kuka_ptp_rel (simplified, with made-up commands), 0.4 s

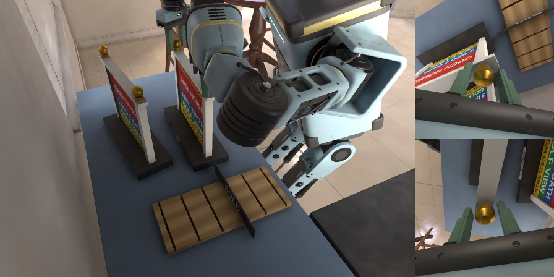R joints 145 28 -113 104 -61 78 115, 450 -113 307, 0 2 -100, 75 66 2, 41. L joints 123 41 -82 124 108 -99 -113, 360 151 305, -1 1 -100, 32 95 1, 41. Torso joints 458. Base. Camera 407 818 761, -5 -71 -70, -100 7 0

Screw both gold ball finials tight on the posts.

R: PTP_REL {A1 -4.65, A2 1.38, A3 5.81, A4 -0.11, A5 -3.50, A6 4.21, A7 -42.22}
L: PTP_REL {A1 4.24, A2 0.31, A3 -4.85, A4 -0.01, A5 1.49, A6 3.41, A7 42.52}
